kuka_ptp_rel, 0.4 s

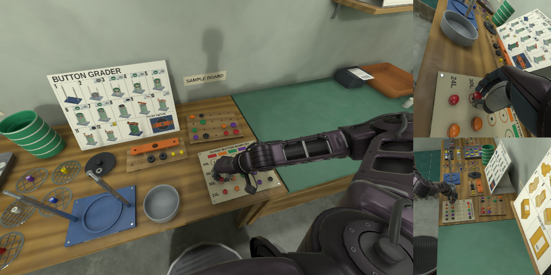R joints 74 73 -114 133 36 -32 34, 343 -166 35, 0 0 -100, 66 75 0, 13, tips 12 26 105, 20 52 105, 5 51 106, -9 35 50, -18 34 45. Torso joints 666. Base. Head -20 51. Camera 122 -29 581, 59 -21 -78, -34 -94 0

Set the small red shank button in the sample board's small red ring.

PTP_REL {A1 -1.62, A2 -0.48, A3 0.21, A4 -1.01, A5 -1.83, A6 0.79, A7 0.89}
GRIP(0.0)
